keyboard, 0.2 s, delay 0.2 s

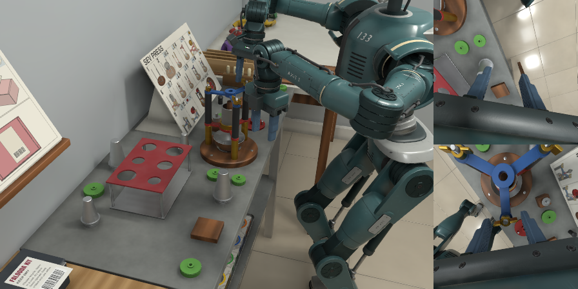R 98 597 1341, -10 99 -12, -80 -1 61, 52. L 126 606 1046, 0 100 0, 62 0 -79, 50. Base. Camera 828, 0 53 85, 100 -1 0

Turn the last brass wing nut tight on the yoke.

R> a1 r3 i3 l3
